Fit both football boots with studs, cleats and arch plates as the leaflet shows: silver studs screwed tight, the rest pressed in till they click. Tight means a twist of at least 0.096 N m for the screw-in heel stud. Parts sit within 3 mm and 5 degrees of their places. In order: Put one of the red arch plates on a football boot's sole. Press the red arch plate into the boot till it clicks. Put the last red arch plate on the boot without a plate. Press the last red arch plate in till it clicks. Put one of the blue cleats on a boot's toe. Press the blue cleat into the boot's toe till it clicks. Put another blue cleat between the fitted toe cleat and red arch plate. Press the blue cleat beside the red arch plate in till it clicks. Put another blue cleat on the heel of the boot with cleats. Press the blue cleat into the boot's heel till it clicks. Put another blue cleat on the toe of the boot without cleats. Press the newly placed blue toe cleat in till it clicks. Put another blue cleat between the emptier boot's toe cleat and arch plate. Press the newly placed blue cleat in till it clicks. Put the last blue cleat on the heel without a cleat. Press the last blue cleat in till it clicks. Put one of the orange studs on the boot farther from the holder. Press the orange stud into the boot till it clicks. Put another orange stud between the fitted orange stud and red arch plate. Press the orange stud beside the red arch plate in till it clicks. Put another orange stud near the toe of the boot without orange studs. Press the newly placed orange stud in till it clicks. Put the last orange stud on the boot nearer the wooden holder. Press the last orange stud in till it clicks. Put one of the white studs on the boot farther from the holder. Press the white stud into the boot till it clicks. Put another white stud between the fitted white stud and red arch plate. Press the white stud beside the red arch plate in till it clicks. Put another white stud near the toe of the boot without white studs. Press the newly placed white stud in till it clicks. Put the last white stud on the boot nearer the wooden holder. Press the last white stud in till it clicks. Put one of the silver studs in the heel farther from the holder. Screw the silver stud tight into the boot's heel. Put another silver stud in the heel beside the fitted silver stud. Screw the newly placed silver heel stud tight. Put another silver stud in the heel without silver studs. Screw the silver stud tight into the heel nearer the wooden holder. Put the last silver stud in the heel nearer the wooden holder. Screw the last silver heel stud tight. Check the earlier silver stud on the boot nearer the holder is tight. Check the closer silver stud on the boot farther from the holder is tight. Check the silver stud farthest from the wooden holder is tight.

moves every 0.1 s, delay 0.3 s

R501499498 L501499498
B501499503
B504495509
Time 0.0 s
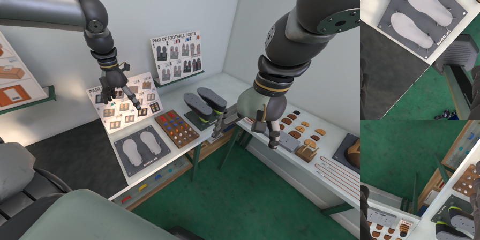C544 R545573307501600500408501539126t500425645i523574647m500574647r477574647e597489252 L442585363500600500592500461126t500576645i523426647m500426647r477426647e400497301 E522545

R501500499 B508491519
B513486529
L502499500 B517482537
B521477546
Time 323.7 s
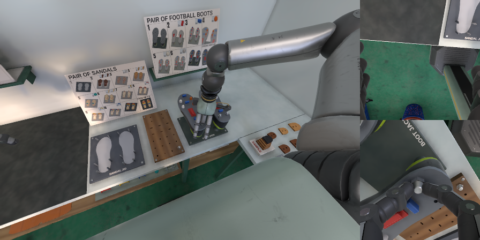C553 R530629345500600500477500403008t500484645i523604628m500509644r477604628e597532330 L366582288500600500594500535126t500576645i523426647m500426647r477426647e378494214 E479553

R503500500500552500500e498501501
R503500500500552500500e496493500
R503500499499553500500
R503500499499552500500e500499500
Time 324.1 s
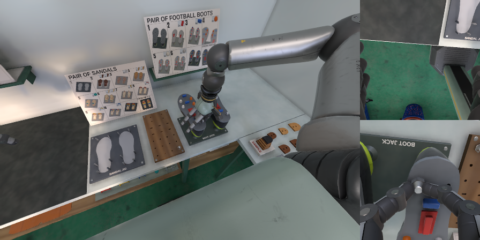C553 R530629345499600500414499448008t500484645i523604628m500509644r477604628e597534330 L366582288500600500594500535126t500576645i523426647m500426647r477426647e378494214 E479553

R503500499500548500500
R503500498500530500500
hold
hold
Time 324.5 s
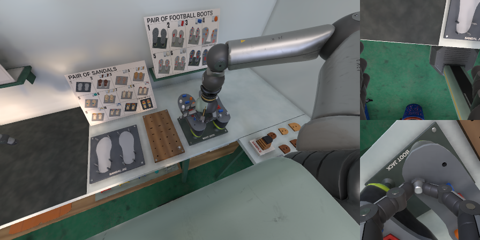C553 R530629346500600500406500534008t500484645i523604628m500509644r477604628e597532330 L367582288500600500594500535126t500576645i523426647m500426647r477426647e378494214 E479553

hold
Rt500501500m500493497
Rt500499500m500499500
R502500498500500500500m500501500
Rt500499500
Rt500499500m500500499
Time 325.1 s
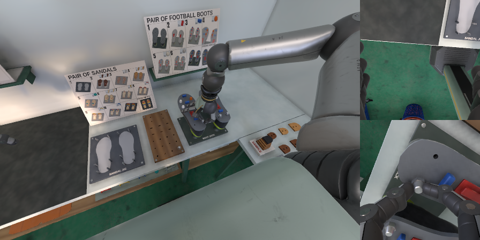C553 R530629346500600500418500558009t500484645i523604628m500510644r477604628e597533330 L367582288500600500594500535126t500576645i523426647m500426647r477426647e378494214 E479553

Rt500498500m500500499
Rt500497500m500501500
Rt500498500
R500495498500496500500
R497486496500488500500e497488499
R487480490500483500500e487478501
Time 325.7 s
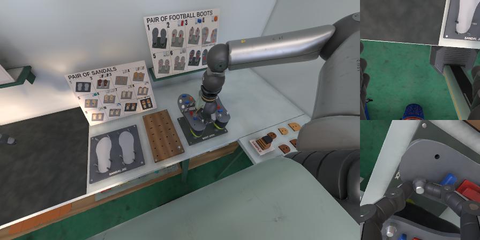C553 R530629345500600500419500558013t500482645i523604628m500513644r477604628e597533330 L366582288500600500594500535126t500576645i523426647m500426647r477426647e378494214 E479553

R474479481500482500500t500499500m500501501r500499501e475475505
R463485473500482500500i500499501m500503502
R457496469500482500500m500503502
R459511470500482500500m500503501
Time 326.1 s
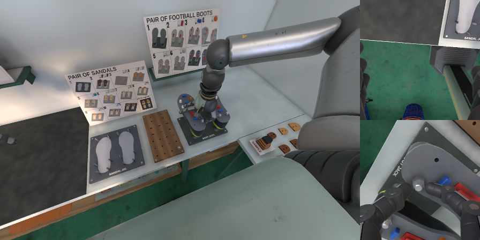C553 R528625344500600500412500548015t500481645i523604628m500514644r477604628e595528329 L366582288500600500594500535126t500576645i523426647m500426647r477426647e378494214 E479553

R464527474500482500500
R474539481500482500500
R485548488500482501500
R493550494500482501500
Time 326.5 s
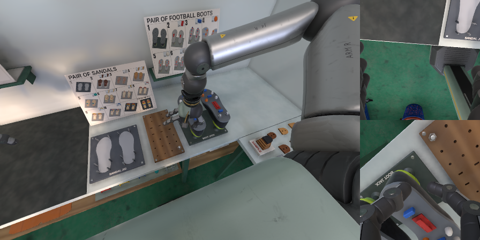C553 R510623332500600500402500518019t500480645i523603629m500517646r477603629e578523336 L366582288500600500594500535126t500576645i523426647m500426647r477426647e378494214 E479553

R499545497500483501500
R501535499500482501500
R502525500501482501500
R502515500501486501500
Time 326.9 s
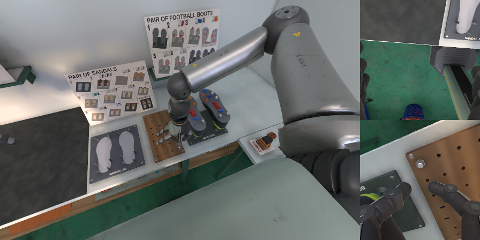C553 R501643326501600500400501490020t500480645i523603629m500518646r477603629e563535341 L367582288500600500594500535126t500576645i523426647m500426647r477426647e378494214 E479553

hold
R501501499500499500500
hold
hold
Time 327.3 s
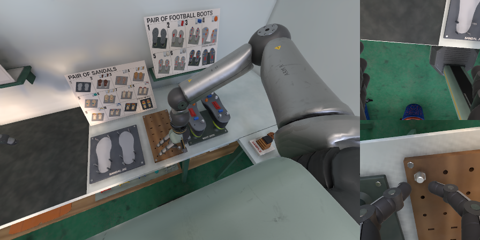C553 R501654326500600500405500468020t500480645i523603629m500518646r477603629e561543343 L367582288500600500594500535126t500576645i523426647m500426647r477426647e378494214 E479553

R501505500
R501511500
R501512499
R501509499
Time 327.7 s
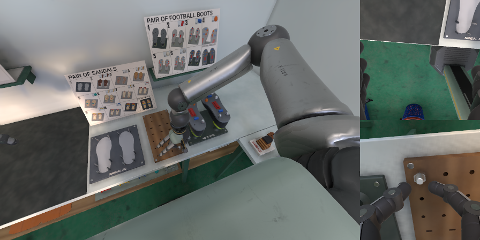C553 R501655326500600500406500465020t500480645i523603629m500518646r477603629e561543343 L367582288500600500594500535126t500576645i523426647m500426647r477426647e378494214 E479553

R501505500e496502500
hold
hold
R501499499
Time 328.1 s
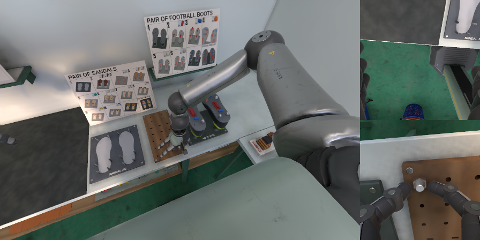C553 R501660326500600500406500465020t500480645i523603629m500518646r477603629e560546343 L367582288500600500594500535126t500576645i523426647m500426647r477426647e378494214 E479553

Rt500503500m500499501
Rt500506500m500496501
Rm500496500
Rt500505500m500494500
Rt500506498i500499501m500491497r500499501
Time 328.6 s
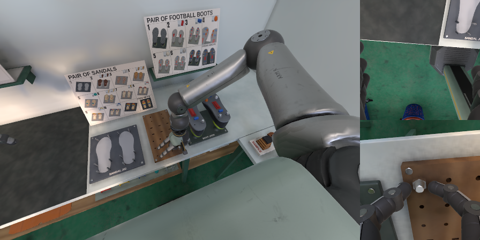C553 R501660326500600500406500465020t500480645i523603629m500518646r477603629e559546343 L367582288500600500594500535126t500576645i523426647m500426647r477426647e378494214 E479553

Rt500511495i500494505m500484493r500496504
R501498499500499500500t500512495m500483492r500493506
R501491499500494500500t500510496i500494505m500486494r500493506
R501481499500488500500i500494505r500494505
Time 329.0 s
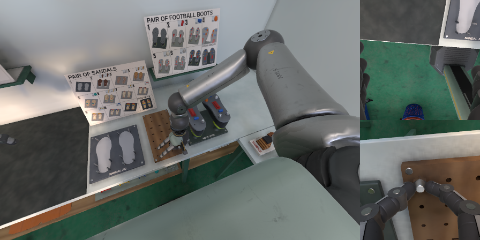C553 R501660326500600500406500465011t500485645i523603629m500514647r477603629e559546343 L367582288500600500594500535126t500576645i523426647m500426647r477426647e378494214 E479553

R501468499500486500500i500494505r500494505
R501457499500486500500i500493505r500493505e507469495
R502451500500486500500e511464493
R504449502500486500500t500509497m500487495e514465491
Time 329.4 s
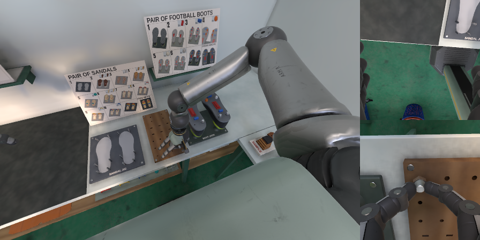C553 R501656326500600500410500456007t500487645i523596635m500512646r477596635e560543343 L367582288500600500594500535126t500576645i523426647m500426647r477426647e378494214 E479553

R509449506500486500500i500496502r500497502e520467488
R515454511500486500500i500496503e527473487
R524466519500485500500t500508497i500495503m500487495e533483487
R532481526500486500500t500507497m500488495e535493488
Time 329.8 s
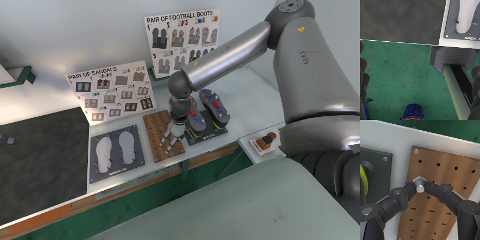C553 R502636326500600500421500438007t500487645i523589640m500512646r477590640e565528340 L367582288500600500594500535126t500576645i523426647m500426647r477426647e378495214 E479553

R533494527500486500500t500506497i500500499m500489495e531500490
R528503522500486499500i500500499m500490496
R519508515501486499500i500499500
R510510508501487500500i500495502
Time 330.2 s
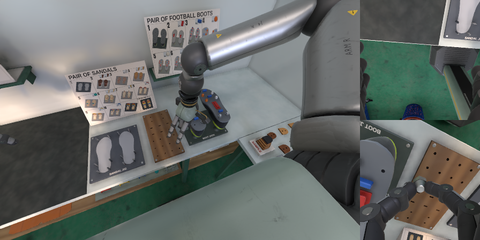C553 R511621334499600500437500422007t500487645i523584643m500512646r477588641e580520334 L367582288500600500594500535126t500576645i523426647m500426647r477426647e378495214 E479553

R504507502500492500500t500507497i500494503m500489495
Rt500508497m500488495
hold
Rm500487495
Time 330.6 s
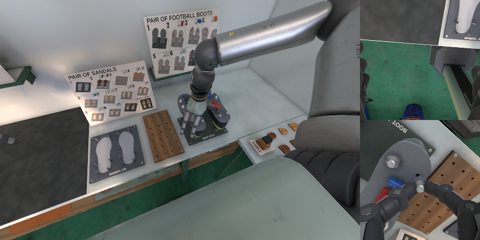C553 R519624341500600500452500412008t500487645i523583642m500512646r477587641e587522332 L366582288500600500594500535126t500576645i523426647m500426647r477426647e378495214 E479553

R501500500
R500503500
R500506500
R501506500
R501505500m500489495
